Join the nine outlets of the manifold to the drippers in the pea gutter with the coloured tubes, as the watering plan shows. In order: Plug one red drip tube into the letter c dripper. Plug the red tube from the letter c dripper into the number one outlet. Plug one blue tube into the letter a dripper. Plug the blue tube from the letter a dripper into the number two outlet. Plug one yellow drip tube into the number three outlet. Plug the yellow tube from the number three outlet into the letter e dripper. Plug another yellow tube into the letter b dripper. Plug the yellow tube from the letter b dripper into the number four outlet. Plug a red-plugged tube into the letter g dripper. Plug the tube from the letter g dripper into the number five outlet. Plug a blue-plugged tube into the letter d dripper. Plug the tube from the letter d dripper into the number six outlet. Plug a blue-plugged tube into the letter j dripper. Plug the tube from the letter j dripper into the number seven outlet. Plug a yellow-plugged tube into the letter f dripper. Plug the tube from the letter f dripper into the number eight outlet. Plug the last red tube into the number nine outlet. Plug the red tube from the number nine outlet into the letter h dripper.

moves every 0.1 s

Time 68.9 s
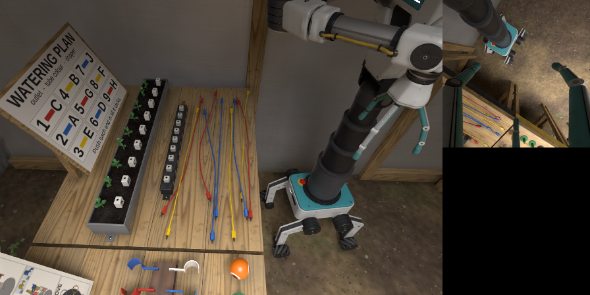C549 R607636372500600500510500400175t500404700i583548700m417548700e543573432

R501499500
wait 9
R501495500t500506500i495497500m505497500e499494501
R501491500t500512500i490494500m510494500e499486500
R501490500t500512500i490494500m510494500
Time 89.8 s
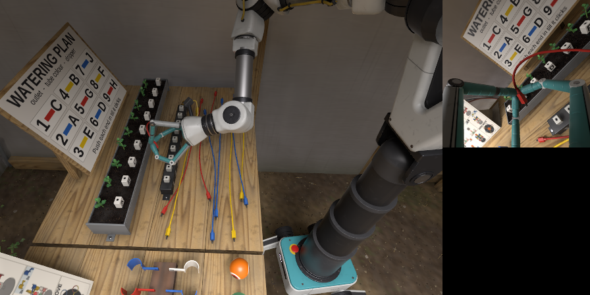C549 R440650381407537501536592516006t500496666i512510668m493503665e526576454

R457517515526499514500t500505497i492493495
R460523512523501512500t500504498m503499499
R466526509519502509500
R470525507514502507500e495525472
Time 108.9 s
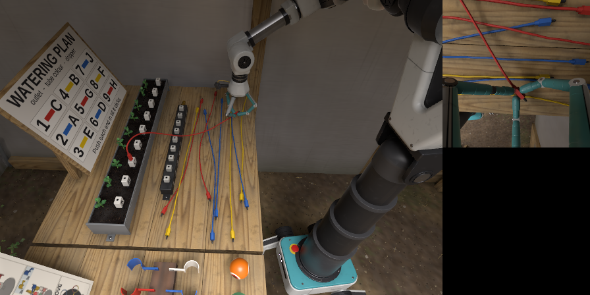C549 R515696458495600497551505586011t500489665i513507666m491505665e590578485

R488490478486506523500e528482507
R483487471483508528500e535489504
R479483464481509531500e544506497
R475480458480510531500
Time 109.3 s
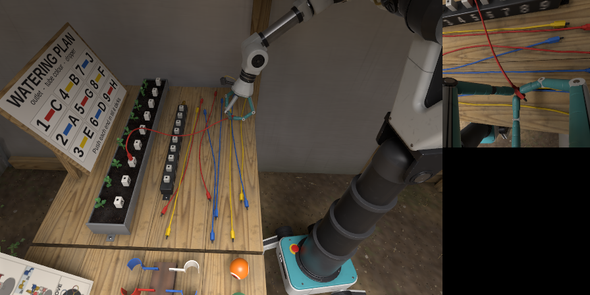C549 R509693449471594483552530580012t500489665i513507666m491506665e599574486

R472478454480510529500t500502500i489493493m505503499
R469477450480510527500
R467477447480509524500
R465479444481508522500
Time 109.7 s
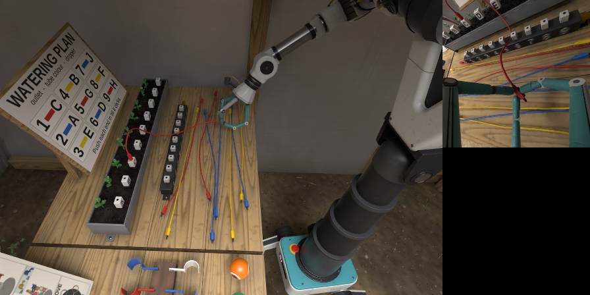C549 R496685432440574468545564563012t500489666i513507666m490506666e612586480

R461482441483506520500
R458487439484505519500
R455490438485503518500
R454492437486503517500
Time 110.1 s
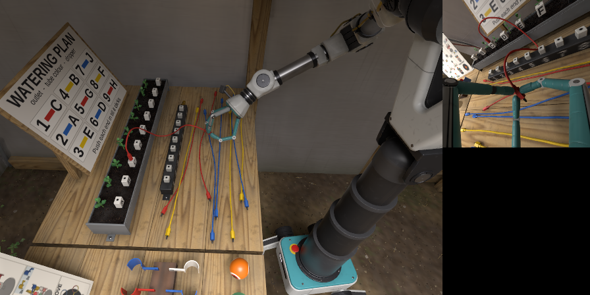C549 R482680414426554461534581548012t500489666i513507666m490506666e617607466

R454491437488502517500
R454492437489502517500
R453492438490503517500
R454494440491503517500
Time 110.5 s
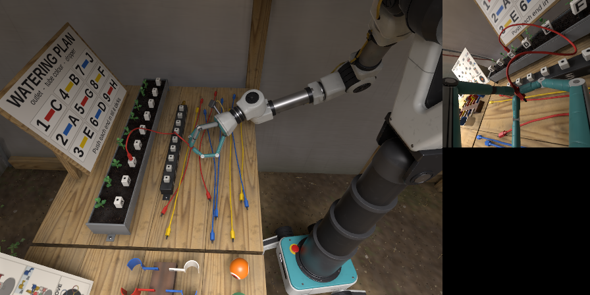C549 R466676395417535457519591537012t500489666i513507666m490506666e614629439

R456496444493502516500
R460500452496501515500
R464505462499501513500
R469510472501501511500
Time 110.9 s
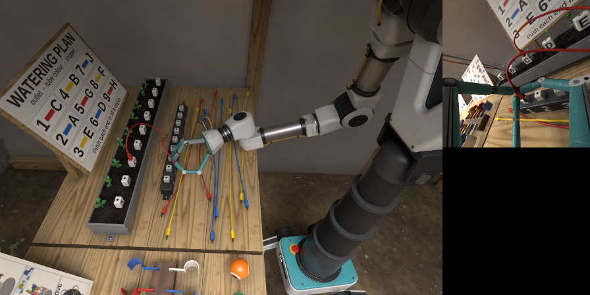C549 R454676382412520457506595532012t500489666i513507666m490506666e605641409

R474512480503501509500
R482510487
R490506493
hold
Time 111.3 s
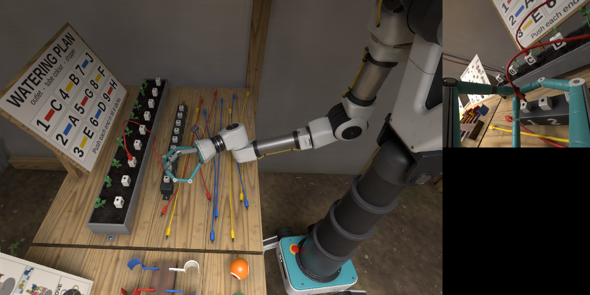C549 R447679377411514458499594534012t500489666i513507666m490506666e597642397

Rt500502498i489493492
hold
R501499499
hold
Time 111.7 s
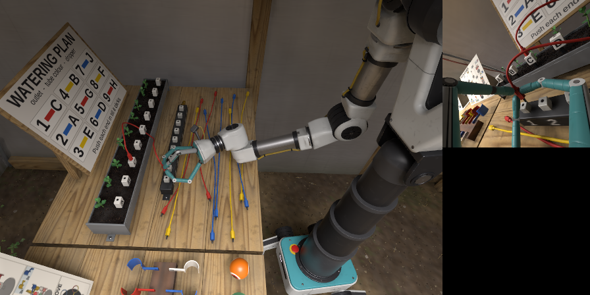C549 R447679377410515458499594534012t500489665i513507666m490506666e597642396

hold
hold
hold
hold
R501500493499500500500
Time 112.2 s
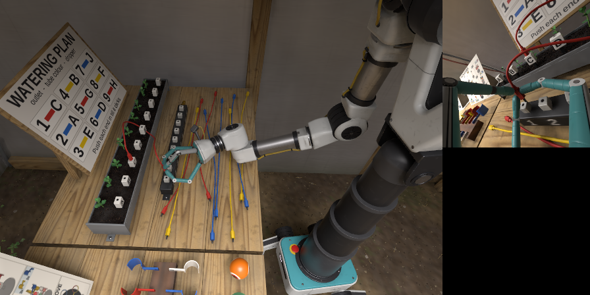C549 R447679377410515458499594534012t500489665i513507666m490506666e597642396

R500502488498500500500t500501500i490494494m504503499
R500503487t500500501i491494495m503503500
R499504490i492495496m502503500
R499504493i493495496
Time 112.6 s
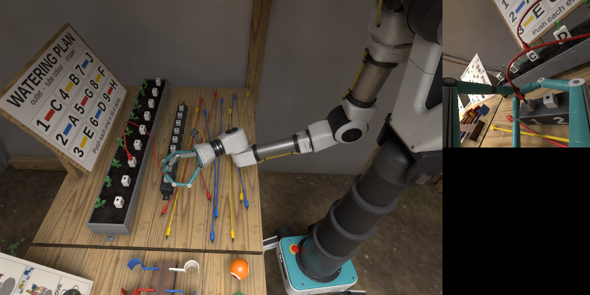C549 R447680373410514458499595533012t500488666i512507666m490506666e596642394

R498504496m502502499
R499504497t500500499i494496496
R499504498i494496497m501502500
R500503498
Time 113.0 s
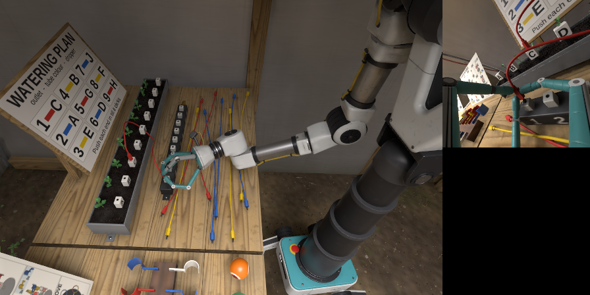C549 R446682373410514458499595533013t500488666i512506666m489506666e595642392

R501502499501500499500
R503502499505500495500t500501500i495497497
R504501500510499491500
R505500501514498488500
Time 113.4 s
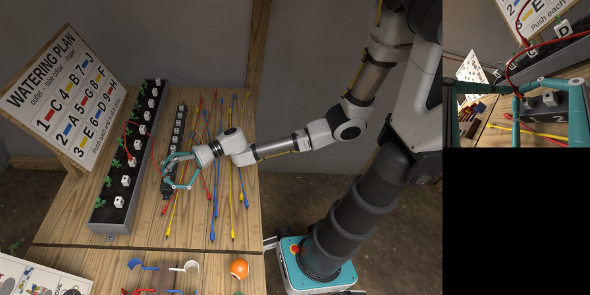C549 R446683372412521458504592538014t500487666i513505666m489506666e596642396

R506500501516498487500
R507500502512498490500
hold
hold
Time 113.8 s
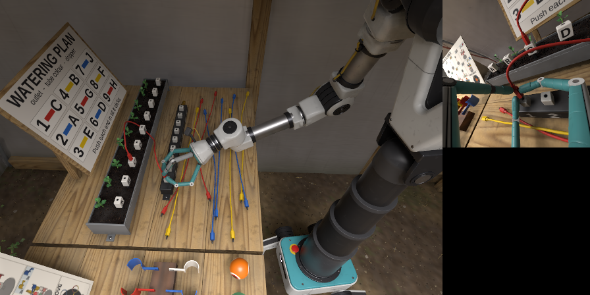C549 R447684373415535460513586549015t500487666i513505666m487506668e594638421

Rt500501500i494499497m504501497
hold
hold
hold
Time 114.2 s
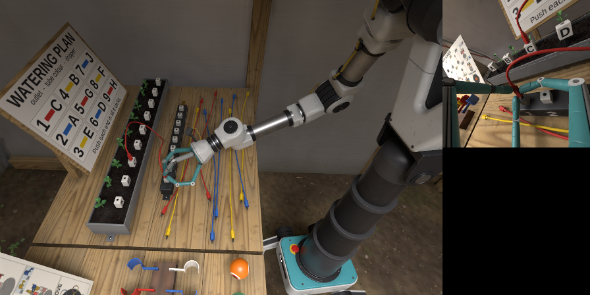C549 R448684373416536460513586549015t500486667i513505666m488507667e593638423

hold
hold
hold
hold
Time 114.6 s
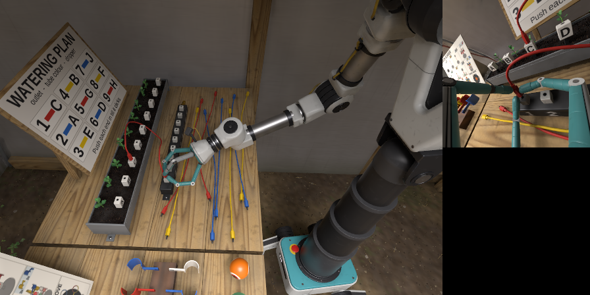C549 R448684373416536460513586549015t500486667i513506666m488507667e593638423

hold
hold
R503500498t500503498i491498496m504500498
R504501498t500507495i488496494m509498495
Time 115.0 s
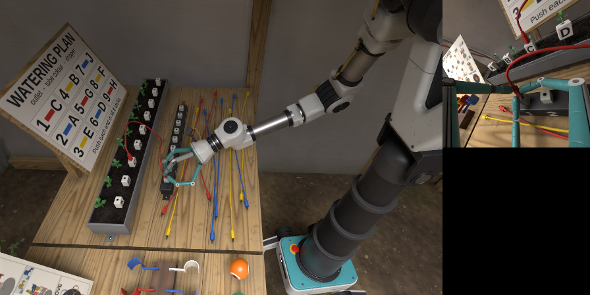C549 R448684373416536460513586549015t500486667i513506666m488507667e593638423

R504504498t500510494i485495492m512496493
R503506498
R502507498m510498496
R503509498m508500498
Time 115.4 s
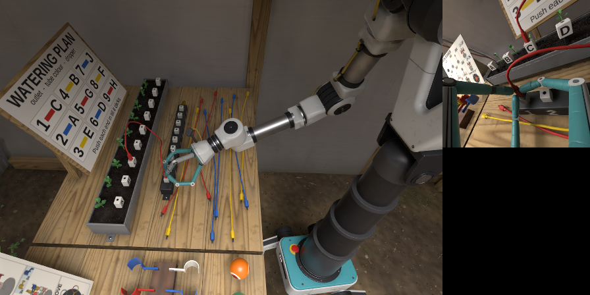C549 R448685373415535460513586549011t500488665i514506667m492503663e594638421

R503510499i484494491m507501499
R503511500m507502499
R502509499
R502507498
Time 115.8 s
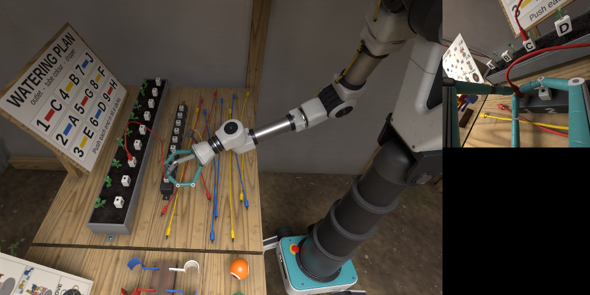C549 R449686373415535460513586549011t500488665i514505667m492503664e595639419

R500507497t500507496i483494489m506502499
hold
R499506499
R500506499t500508497m505504500
hold
R501506499
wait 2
R501502499t500507497i482495488m505504501
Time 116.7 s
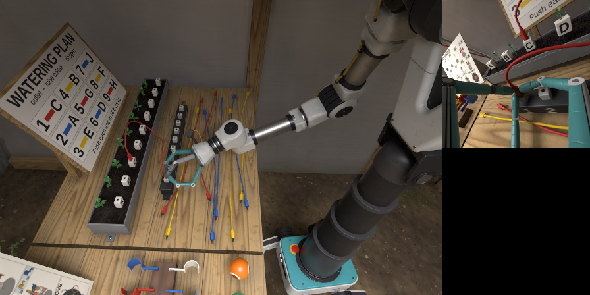C549 R448686373415535460513586549011t500487664i514505667m492503663e594639419

R501498499t500505498i486496491m503503501
R501496499t500502499i495498497m501501500
R501495499500500500500t500499500i501500500m500500499
R501494499t500498500m499500500
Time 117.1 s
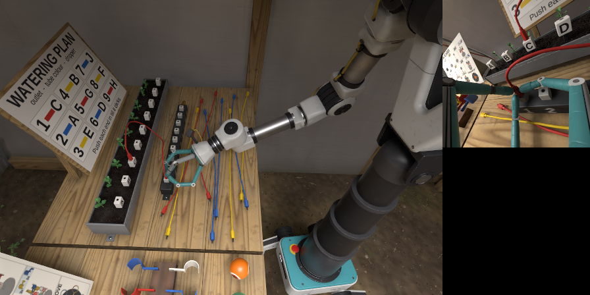C549 R449686373416536460513586550011t500488664i514506667m491503664e594638421

R501493499t500497500i502500500m498501500
Rt500497500i503501500m497501500
Rt500497500i503502500m497502500
Rt500497501i502503500m495504501
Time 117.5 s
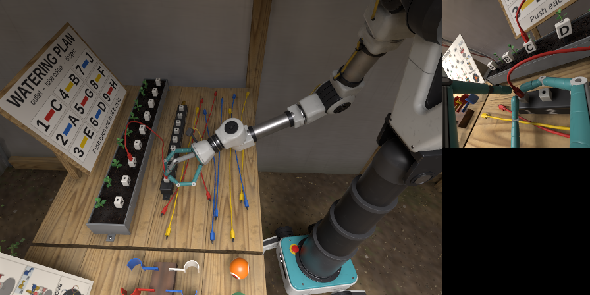C549 R448685373416536460513586550017t500484664i516506667m489504663e594638423

Rt500498502m495504503
R501498499t500498502i500502500m496504503
Rt500498502
Rm499502501
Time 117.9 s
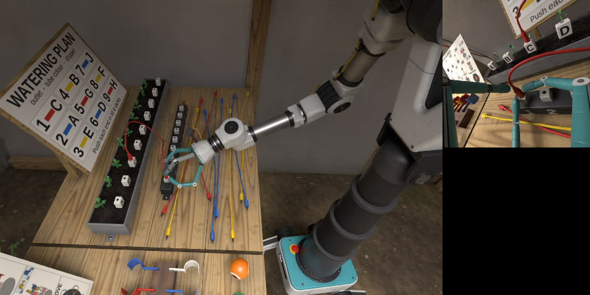C549 R448685373416536460513586549026t500481667i517509667m484509666e594638423

R503497500i500501500m499501501
R506496501
R512494504
R517492507e516496511
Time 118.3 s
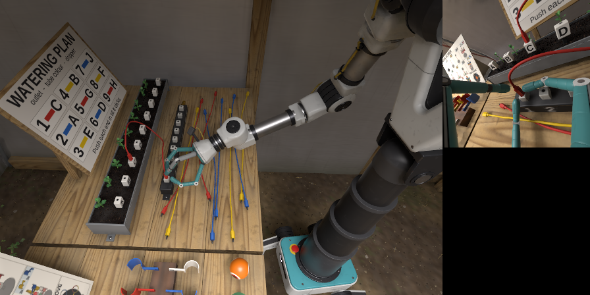C549 R450684374416536460513586549027t500480667i517510667m483510667e595637424

R524488511e522493518
R530484513t500498500i501501500m498501500e526489526
R535481512501497496500e522481542
R538480510501493492500e518477547
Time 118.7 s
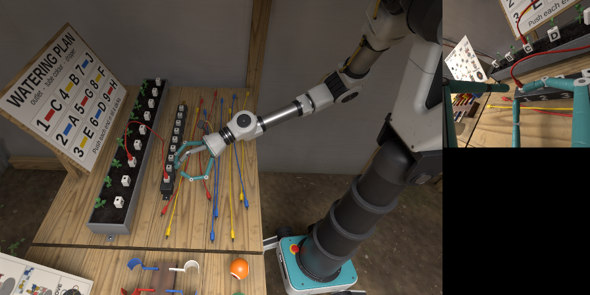C549 R459680378417537459514585550030t500478667i518511667m481511667e602634432

R540480502500491486500e516480537
R542484490498493477500e515490516
R544486480497496470500e510499500
R547488474497499463500e500505491
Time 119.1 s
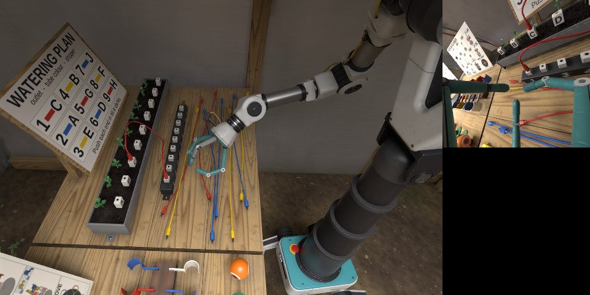C549 R473676374430554452529582549030t500478667i518511667m481511667e607630439

R548490471497502459500
R547491470496508458500
R544495471495515458500
R539500473495525460500
